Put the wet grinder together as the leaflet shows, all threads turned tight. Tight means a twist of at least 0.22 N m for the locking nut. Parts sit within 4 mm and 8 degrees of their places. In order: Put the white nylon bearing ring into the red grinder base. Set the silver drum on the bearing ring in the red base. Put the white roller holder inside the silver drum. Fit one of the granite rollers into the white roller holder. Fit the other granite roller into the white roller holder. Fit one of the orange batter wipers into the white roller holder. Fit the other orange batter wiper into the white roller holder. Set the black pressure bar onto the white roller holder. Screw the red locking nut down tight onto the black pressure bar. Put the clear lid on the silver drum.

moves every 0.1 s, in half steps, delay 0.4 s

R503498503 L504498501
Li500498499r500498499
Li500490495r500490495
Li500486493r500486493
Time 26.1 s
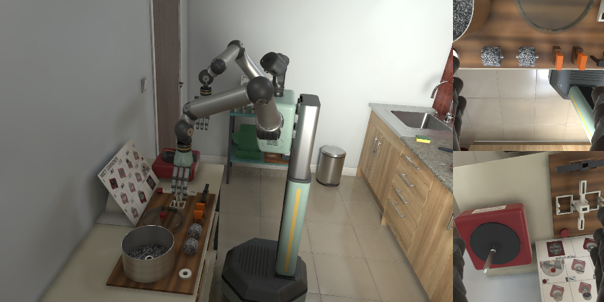C525 R480644664500600500483500401126t500425645i523574647m500574647r477574647e519561730 L464671555499600500517500598126t500576645i523426647m500426647r477426647e535568544

Li500480489r500480489
L501498503i500484491r500484491
Li500487491r500487491
Li500491492r500491492
hold
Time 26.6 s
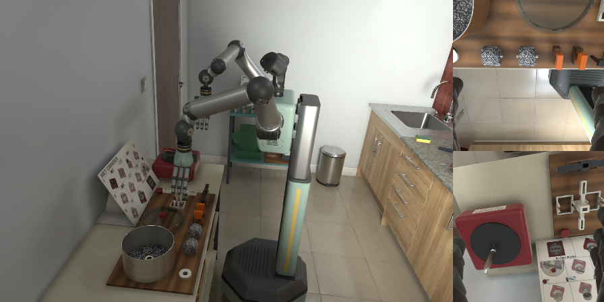C525 R480644664500600500483500401126t500425645i523574647m500574647r477574647e519561730 L465671555500600500517500598126t500576645i523416642m500426647r477416642e535568544

hold
R507500519t500503500i500496500m500496500r500496500 Lt500496500m500504500
R510500547t500507500i500493500m500493500r500493500 Lt500493500m500508500
R517498581t500510500i500490500m500490500r500490500 Lt500490500m500510500
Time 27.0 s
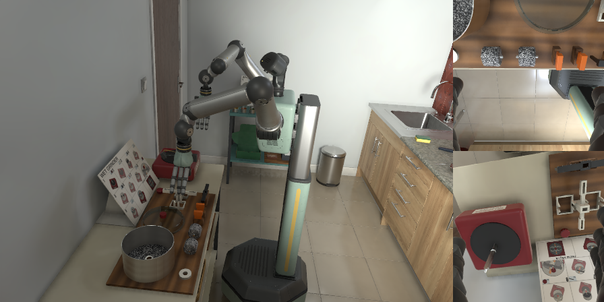C525 R480644664500600500483500401126t500425645i523574647m500574647r477574647e519561730 L464671555500600500517500598126t500576645i523401632m500426647r477401632e535568544

R521498607t500511500i500490500m500490500r500490500 Lt500489500m500510500
R523498620t500509500i500489500m500489500r500489500e543500595 Lt500490500m500510500
R526498625t500507500i500489500m500489500r500489500e567488586 Lt500492500m500511500
R526498619t500506499i500489499m500489499r500489499e570490577 Lt500494500m500511500
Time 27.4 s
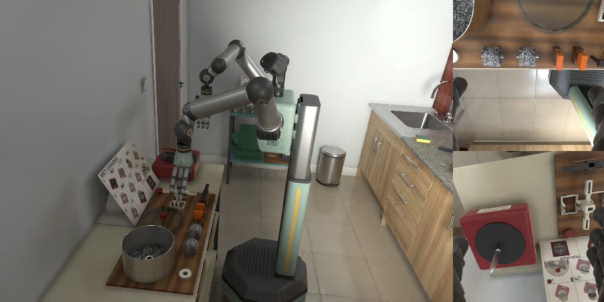C525 R481644671500600500483500401121t500429646i523568647m500568647r477568647e519561735 L464671555500600501517500598122t500571645i523398629m500432647r477398629e535568544

R525498613t500506499i500489499m500489499r500489499e561504574 Lt500494500m500511500
R519498598t500507499i500489500m500489500r500489500e549512564 Lt500494499m500511500
R515498574t500508499i500489500m500489500r500489500e533510542 Lt500493499m500511500
R510500543t500509499i500488500m500488500r500488500 Lt500492499m500512500
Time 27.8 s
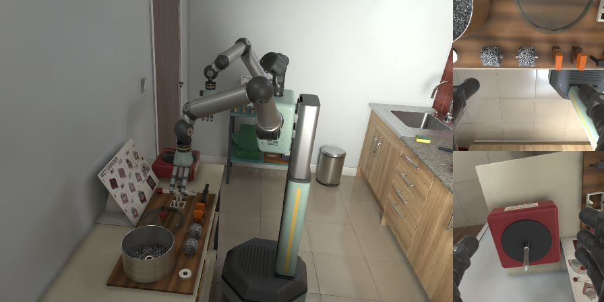C525 R485644696500600499483499401098t500439646i523555647m500555647r477555647e530560755 L464671556500600500517500598098t500560646i523398629m500444647r477398629e535568544

R505498518t500510500i500488500m500488500r500488500 Lt500492500m500505500
Rt500510500i500488500m500488500r500488500 Lt500491500m500505500
R503498499t500510500i500488500m500488500r500488500 Lt500491500m500504500
Rt500510500i500488500m500488500r500488500 Lt500491500
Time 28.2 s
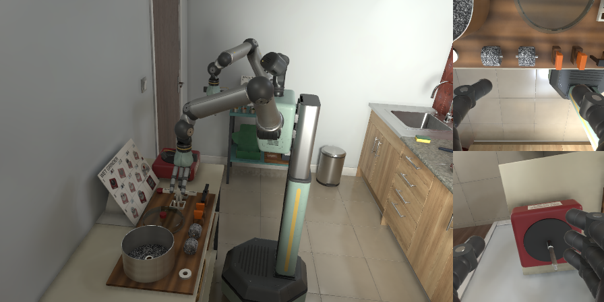C525 R489644715500600499483499401078t500447645i523543647m500543647r477543647e541562769 L464671555500600500517500598079t500553645i523398629m500457647r477398629e534568544

Rt500511500i500495500m500495500r500495500 Lt500491500
Rt500511500i500495500m500495500r500495500 L503496503t500497500i500500501m500509499r500500501
R503498503t500512500 L505494504m500501500
R505498504t500512500 Lt500498500m500499500
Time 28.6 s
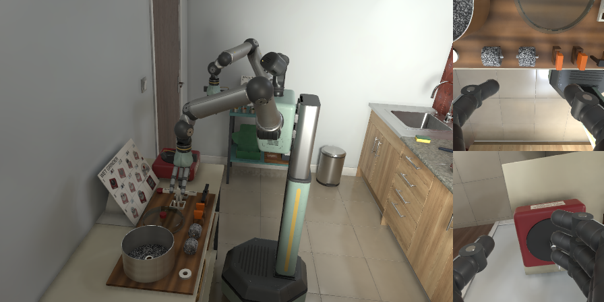C525 R489644716500600500483500401054t500457645i523529647m500529647r477529647e542562770 L464671555500600500517500598064t500545645i523398629m500463647r477398629e534568544

Rt500503500i500498500m500498500r500498500 Lt500497500i500501500r500501500
Rt500511497i500493498m500493498r500493498
Rt500501500i500499500m500499500r500499500 L503498503
Rt500501500 Li500496497r500496497
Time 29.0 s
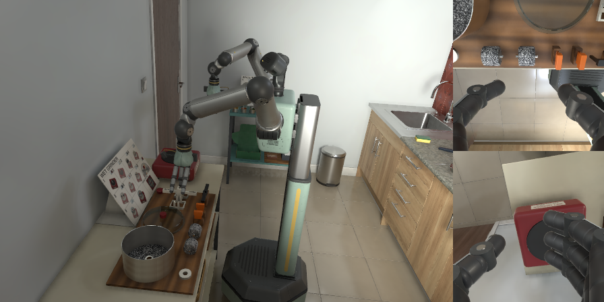C525 R489644716500600500483500401037t500469645i523523646m500523646r477523646e542562770 L465671556500600500517500598054t500540645i523397629m500468647r477397629e535567544

Rt500509498i500497499m500497499r500497499 L502498501502498501500i500496496r500496496
Rt500499501i500502501m500502501r500502501 L499502497504490501500
Rt500500501i500501500m500501500r500501500 L492506493508478500500i500499499r500499499e493508496
Rt500498501i500503501m500503501r500503501 L485510487515468500500e491510495
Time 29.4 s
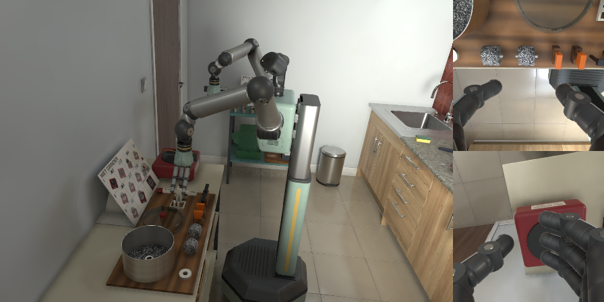C525 R489644716500600500483500401026t500476644i523519646m500519646r477519646e542562771 L465671556500600500517500598054t500537645i523401633m500465647r477401633e535567544

L479514481519458500500e490516491
L477520472523446499500e490522484
L475522461526436496500e489526482
L476522450527432494500e490530480
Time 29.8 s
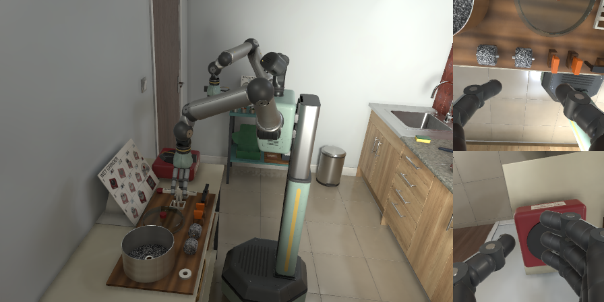C525 R489644716500600500483500401026t500477644i523521646m500521646r477521646e542562771 L463672555499600505506495600054t500537645i523397629m500465647r477397629e535569543

L477522438528428492500e490532478
L484524426528426490500e493534477
L493524414527426488500e493538477
L502524406526426483500e495540477
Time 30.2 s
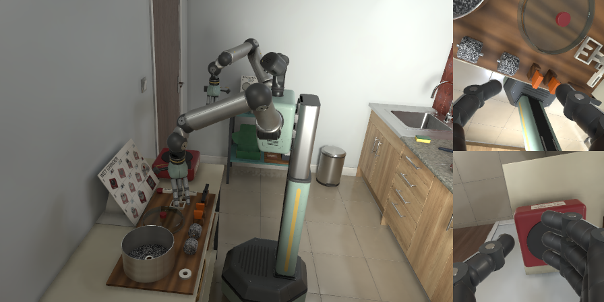C525 R489644716500600500483500401027t500477645i523521647m500521647r477521647e542562771 L457676548496597522465478591054t500537645i523397629m500465647r477397629e533573540

L513522404522430482500e495538477
L525522399519432479500e496538478
L535520402517438478500e498538480
L543518409515444478500e499536483
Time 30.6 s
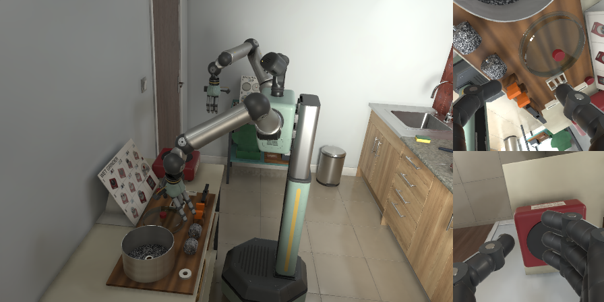C525 R489644716500600500483500401027t500477645i523521647m500521647r477521647e542563771 L454682531488592538422467553054t500537645i523398629m500465647r477398629e532580536

L547514416513450479500e498532485
L548510427508458480500
L549508438507464479500
L543504451505472483500
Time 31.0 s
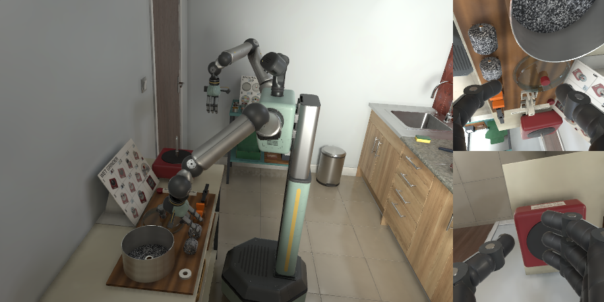C525 R489644716500600500483500401027t500477645i523521647m500521647r477521647e542563771 L459687509482588545403478505054t500537645i523398629m500465647r477398629e531588531

L537502463504478487500
L526500477501486490500
L516498488500492494500
hold
